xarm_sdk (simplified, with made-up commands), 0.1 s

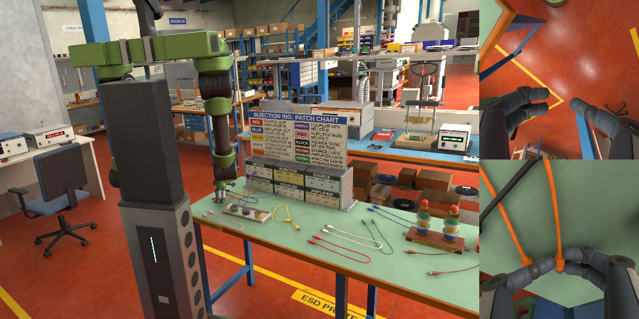R 466 9 2, -16 22 -96, -81 -59 0, 9, tips 0 -13 129, 12 13 129, -12 13 131. L 372 320 110, 25 12 -96, -43 90 0, 26, tips 0 22 129, 12 -21 131, -12 -21 131. Base. Camera -1085 -720 838, 89 33 -33, 32 -94 -9
right.set_servo_cartesian([465.7, 9.0, 2.2, -179.7, 15.6, -53.7])
right.set_gripper_position(59)
right.move_thumb(0.0, -13.0, 129.5)
right.move_index(11.5, 12.6, 129.5)
right.move_middle(-11.5, 13.0, 130.9)
left.set_servo_cartesian([372.0, 319.8, 110.3, 179.7, 15.9, -154.9])
left.set_gripper_position(177)
left.move_thumb(0.0, 22.4, 129.3)
left.move_index(11.5, -20.9, 131.0)
left.move_middle(-11.5, -20.9, 131.0)
base.move(0.0, 0.0, 0.0)

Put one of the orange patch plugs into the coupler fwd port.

right.set_servo_cartesian([465.2, 9.4, -0.1, -179.8, 15.8, -53.7])
right.set_gripper_position(0)
right.move_thumb(0.0, 4.7, 116.5)
right.move_index(11.5, 2.1, 123.5)
right.move_middle(-11.5, -1.2, 122.8)
left.set_servo_cartesian([372.2, 319.8, 110.2, 179.7, 15.9, -154.9])
left.move_thumb(0.0, 21.8, 129.4)
left.move_index(11.5, -21.0, 131.1)
left.move_middle(-11.5, -21.0, 131.1)
base.move(0.1, 0.0, 0.0)
